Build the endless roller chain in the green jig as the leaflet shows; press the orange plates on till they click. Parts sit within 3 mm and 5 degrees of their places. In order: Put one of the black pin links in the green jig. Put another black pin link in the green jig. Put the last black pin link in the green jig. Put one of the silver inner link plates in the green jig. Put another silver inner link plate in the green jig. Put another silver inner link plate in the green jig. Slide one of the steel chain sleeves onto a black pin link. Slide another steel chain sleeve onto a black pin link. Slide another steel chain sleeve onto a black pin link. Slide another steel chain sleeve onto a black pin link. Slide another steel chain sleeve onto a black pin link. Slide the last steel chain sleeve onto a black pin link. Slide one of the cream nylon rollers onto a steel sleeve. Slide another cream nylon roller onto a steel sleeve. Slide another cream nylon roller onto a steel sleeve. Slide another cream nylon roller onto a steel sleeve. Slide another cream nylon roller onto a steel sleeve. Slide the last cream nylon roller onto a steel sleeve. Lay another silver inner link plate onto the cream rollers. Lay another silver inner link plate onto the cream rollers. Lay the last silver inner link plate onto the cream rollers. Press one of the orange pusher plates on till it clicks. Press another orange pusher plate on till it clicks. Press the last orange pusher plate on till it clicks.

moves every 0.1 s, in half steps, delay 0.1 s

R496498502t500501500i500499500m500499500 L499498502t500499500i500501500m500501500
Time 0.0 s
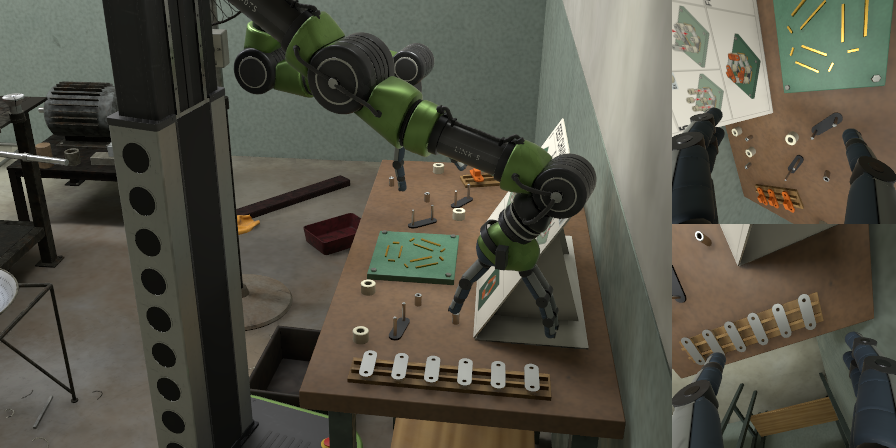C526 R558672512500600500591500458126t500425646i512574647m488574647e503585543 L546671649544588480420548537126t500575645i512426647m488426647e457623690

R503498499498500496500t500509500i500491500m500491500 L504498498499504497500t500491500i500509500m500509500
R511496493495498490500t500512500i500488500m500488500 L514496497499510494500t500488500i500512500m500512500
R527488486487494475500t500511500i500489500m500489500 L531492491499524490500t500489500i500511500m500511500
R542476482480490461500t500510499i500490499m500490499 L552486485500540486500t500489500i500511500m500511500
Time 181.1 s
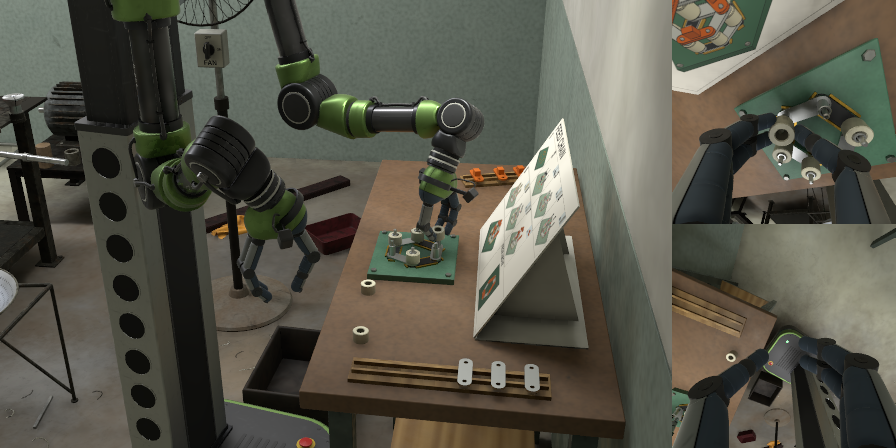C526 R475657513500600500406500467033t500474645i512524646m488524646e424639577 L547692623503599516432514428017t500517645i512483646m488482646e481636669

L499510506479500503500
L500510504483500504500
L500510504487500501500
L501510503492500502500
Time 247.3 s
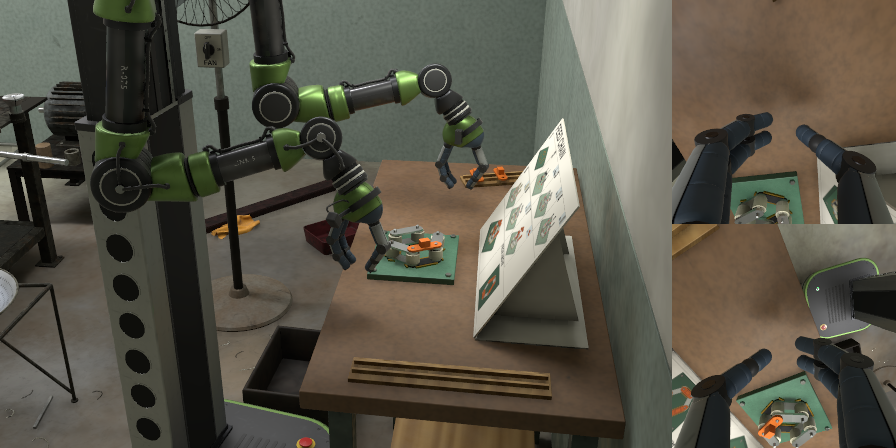C526 R506682575500600500414500551026t500478645i512521646m488521646e405637574 L568688680500600499594500466025t500522645i512479647m488480647e467639680

L549508625501452498500
L548508622501456498500
L545506616501460498500
L540506598503466499500
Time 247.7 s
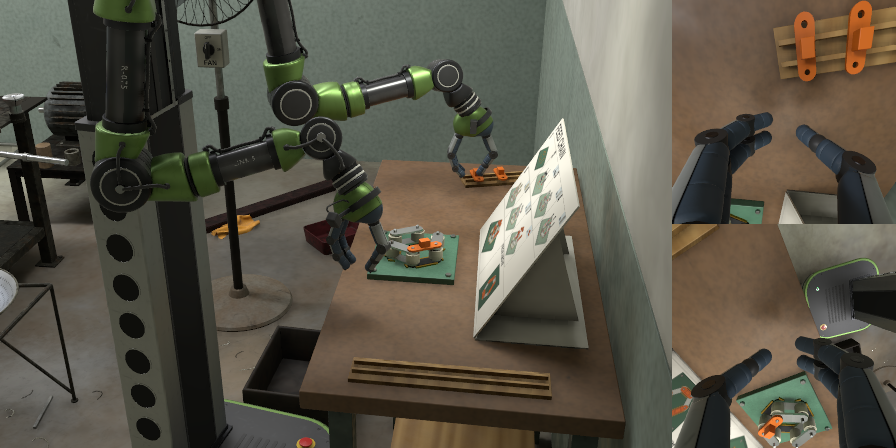C526 R506682575500600500414500551026t500478645i512521646m488521646e405637574 L577690701500600499600500493025t500522645i512479647m488480647e477638683

L532504581503472499500
L522504556502482501500
L513500536501490498500
L505498518501494498500
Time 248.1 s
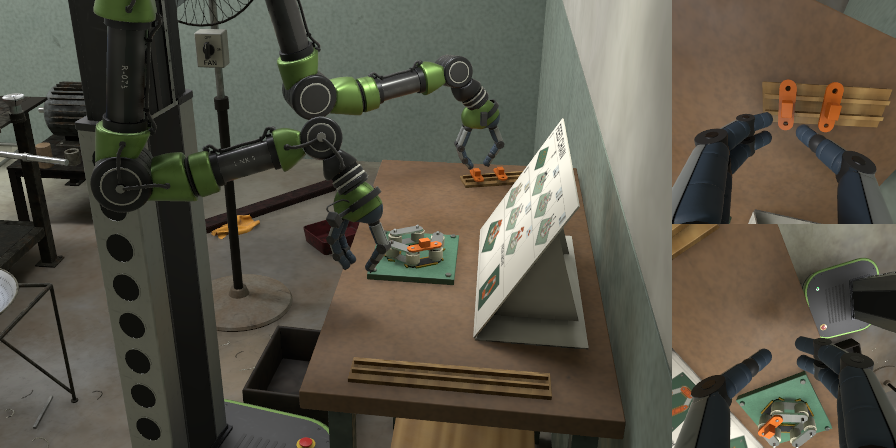C526 R506682576500600500414500551026t500478645i512521646m488521646e405637574 L582691715500600499600501508025t500522645i512479647m488480647e483636686

L500498507
hold
hold
hold
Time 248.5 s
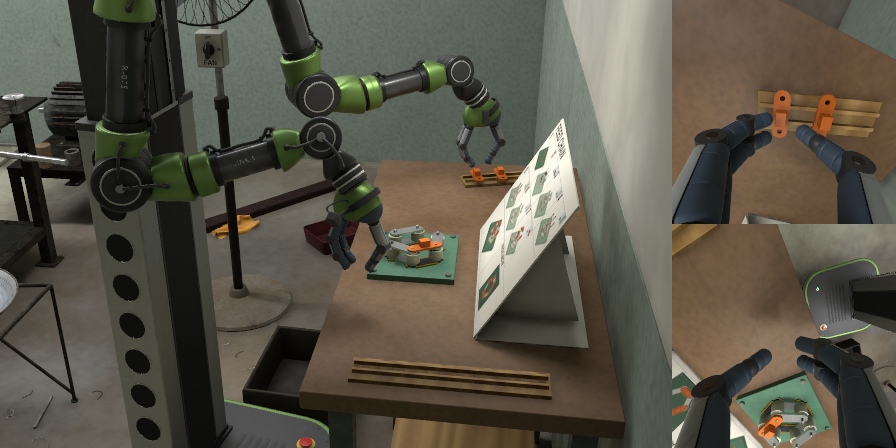C526 R506682576500600500414500551026t500478645i512521646m488521646e405637574 L583691716500600500599500510025t500522645i512479647m488480647e483636686

hold
hold
L497498498
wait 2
L496506500500502500500
L493514500
L490524501499504502500
L490530501
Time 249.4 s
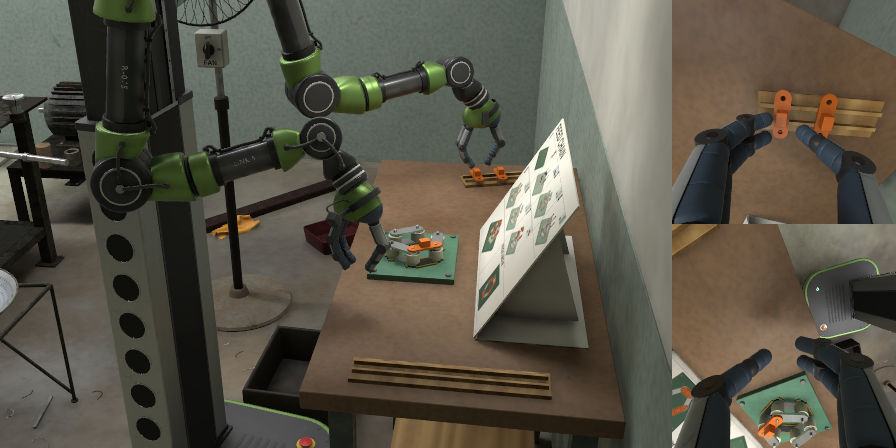C526 R506682576500600500414500551026t500478645i512521646m488521646e405637574 L582692716500600500600500509025t500522645i512479647m488480647e483636686

L494528501500502500500
L496520500t500496500i500504500m500505500
L498510499i500505500m500506500
Lt500496500i500505500m500506500
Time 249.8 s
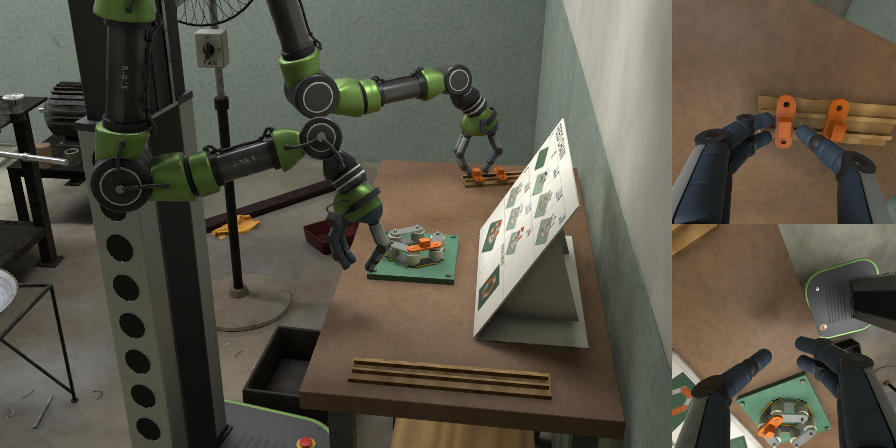C526 R506682576500600500414500551026t500478645i512521646m488521646e405637574 L582697716500600500600500508022t500520645i512481647m488482647e483636686

L498500499500498500500t500496500i500505500m500506500
Lt500496500i500505500m500506500
Lt500496500i500505500m500506500
L497498501500498500500t500501500i500505500m500501499
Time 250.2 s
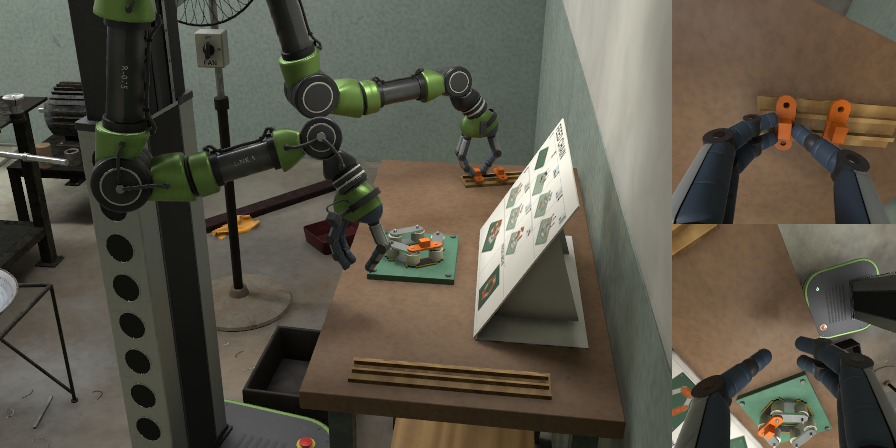C526 R506682576500600500414500551026t500478645i512521646m488521646e405637574 L582697716500600500600500509012t500516645i512487647m488488647e483636686

Lt500498499i500502499m500503498
Lt500494498i500503498m500505498
L498498499t500492497i500503498
hold
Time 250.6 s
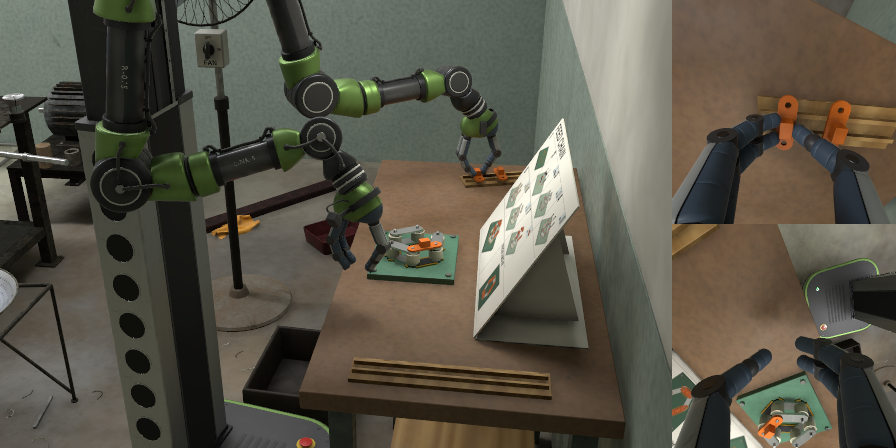C526 R506682576500600500414500551026t500478645i512521646m488521646e405637574 L582697716500600500600500509010t500516645i512488646m488489647e483636686

Lm500506498
L498496499i500504498
L498484499
L496472495500502500500
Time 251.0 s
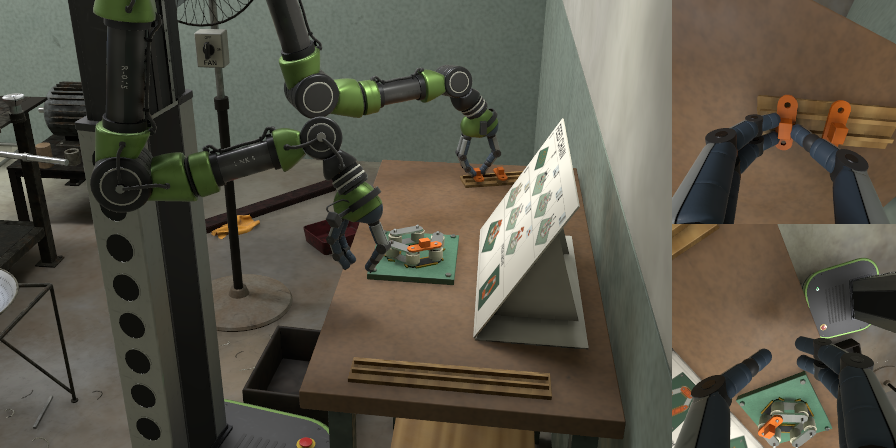C526 R506682576500600500414500551026t500478645i512521646m488521646e405637574 L582697716500600500600501509009t500515645i512488646m488489647e483636686

L488458478500516500500
L478452453500532500500
L462458422500556500500
L453470398498572499500
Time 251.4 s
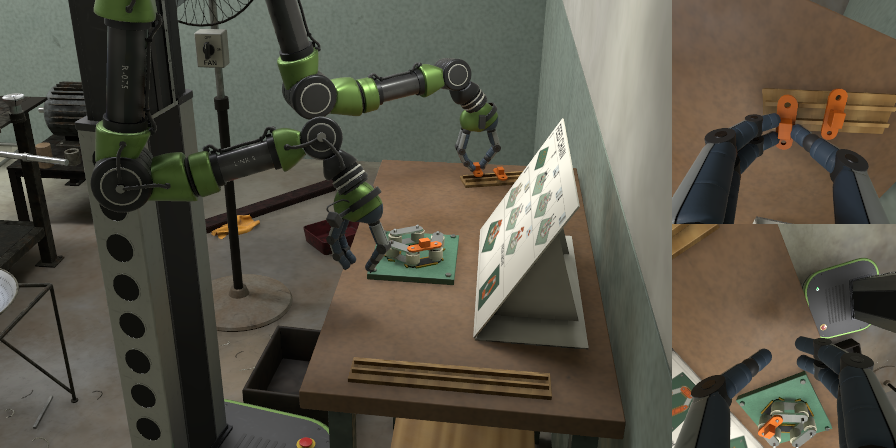C526 R506682576500600500414500551026t500478645i512521646m488521646e405637574 L580692713499600500600501502009t500515645i512488646m488489647e481637685

L446482386498584499500
L446488383498586499500
L448490387498588499500
L450490391498588499500
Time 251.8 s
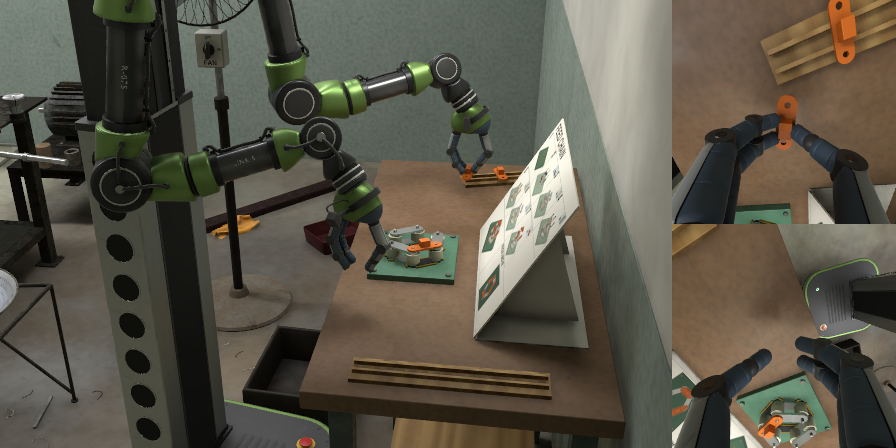C526 R506682575500600500414500551026t500478645i512521646m488521646e405637574 L571687693500600500588500452009t500515645i512488646m488489647e471638681

L453490395498588499500
L453492395499588502500
L453492395499588502500
L453492395499588502500
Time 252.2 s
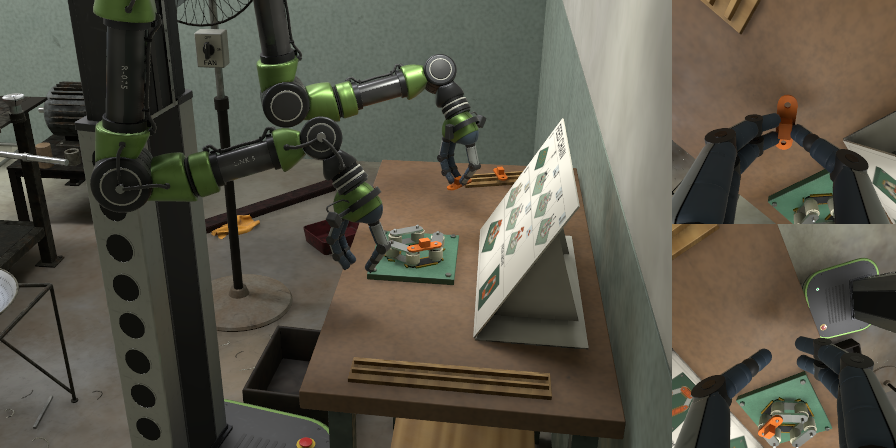C526 R506682575500600500414500551026t500478645i512521646m488521646e405637574 L563686675500600501552500415009t500515645i512488646m488489647e468638680

L451490394497588501500
L451490394497590501500
L450490391497590501500
L449492390499588502500
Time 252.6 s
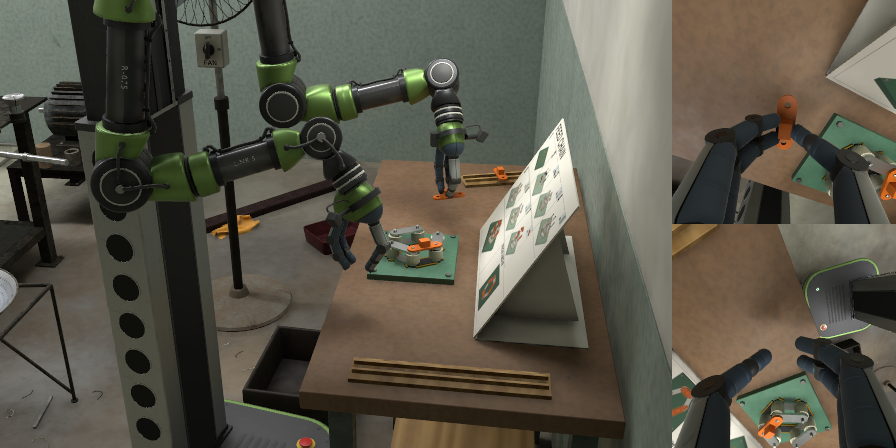C526 R506682575500600500414500551026t500478645i512521646m488521646e405637574 L555685656500600500502500400009t500515645i512488646m488489647e469638679

L448492387499584502500
L450492388499580502500
L454496400499570502500
L462502417499556502500
